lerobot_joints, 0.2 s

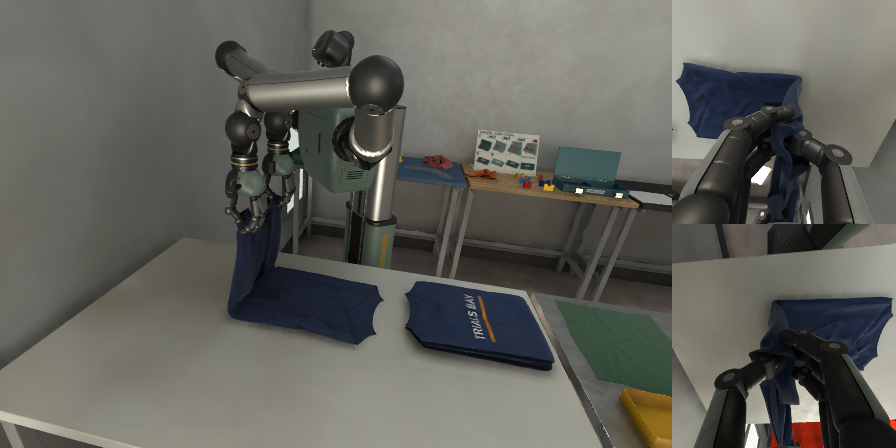R joints 125 -8 -92 113 -69 29 73, 293 119 260, 0 -2 -100, -80 61 -1, 2, tips 0 -7 142, 23 2 144, 0 13 147, -23 4 144. L joints 143 53 -129 126 -77 27 -61, 424 285 268, 0 0 -100, 79 -61 0, 1, tips 0 5 141, 23 3 142, 0 -13 148, -23 -2 144. Torso joints 728. Base. Camera 602 1092 645, -42 -81 -41, -90 44 6
{"right_j1.pos": 125.3, "right_j2.pos": -8.1, "right_j3.pos": -92.1, "right_j4.pos": 112.8, "right_j5.pos": -69.3, "right_j6.pos": 29.5, "right_j7.pos": 72.7, "right_grip.pos": 2, "right_thumb_x.pos": 0.0, "right_thumb_y.pos": -6.9, "right_thumb_z.pos": 142.0, "right_index_x.pos": 23.0, "right_index_y.pos": 2.5, "right_index_z.pos": 143.8, "right_middle_x.pos": 0.0, "right_middle_y.pos": 13.1, "right_middle_z.pos": 147.1, "right_ring_x.pos": -23.0, "right_ring_y.pos": 3.9, "right_ring_z.pos": 143.6, "left_j1.pos": 142.6, "left_j2.pos": 52.7, "left_j3.pos": -128.9, "left_j4.pos": 126.4, "left_j5.pos": -77.0, "left_j6.pos": 26.7, "left_j7.pos": -61.4, "left_grip.pos": 1, "left_thumb_x.pos": 0.0, "left_thumb_y.pos": 5.3, "left_thumb_z.pos": 141.4, "left_index_x.pos": 23.0, "left_index_y.pos": 2.6, "left_index_z.pos": 142.0, "left_middle_x.pos": 0.0, "left_middle_y.pos": -13.2, "left_middle_z.pos": 147.5, "left_ring_x.pos": -23.0, "left_ring_y.pos": -2.1, "left_ring_z.pos": 143.8, "t1.pos": 727.7, "forward.pos": 0.0, "left.pos": 0.0, "turn_left.pos": 0.0}

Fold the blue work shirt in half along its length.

{"right_j1.pos": 124.9, "right_j2.pos": -5.8, "right_j3.pos": -92.4, "right_j4.pos": 114.4, "right_j5.pos": -69.5, "right_j6.pos": 28.8, "right_j7.pos": 73.4, "right_grip.pos": 0, "right_thumb_x.pos": 0.0, "right_thumb_y.pos": 9.9, "right_thumb_z.pos": 132.6, "right_index_x.pos": 23.0, "right_index_y.pos": -3.7, "right_index_z.pos": 140.9, "right_middle_x.pos": 0.0, "right_middle_y.pos": -3.1, "right_middle_z.pos": 140.7, "right_ring_x.pos": -23.0, "right_ring_y.pos": -1.9, "right_ring_z.pos": 140.8, "left_j1.pos": 140.8, "left_j2.pos": 49.8, "left_j3.pos": -127.7, "left_j4.pos": 124.6, "left_j5.pos": -75.6, "left_j6.pos": 27.0, "left_j7.pos": -61.6, "left_grip.pos": 0, "left_thumb_x.pos": 0.0, "left_thumb_y.pos": -10.6, "left_thumb_z.pos": 132.3, "left_index_x.pos": 23.0, "left_index_y.pos": 5.0, "left_index_z.pos": 140.7, "left_middle_x.pos": 0.0, "left_middle_y.pos": 4.9, "left_middle_z.pos": 140.4, "left_ring_x.pos": -23.0, "left_ring_y.pos": 3.5, "left_ring_z.pos": 141.3, "t1.pos": 727.7, "forward.pos": -4.4, "left.pos": 3.3, "turn_left.pos": 1.3}
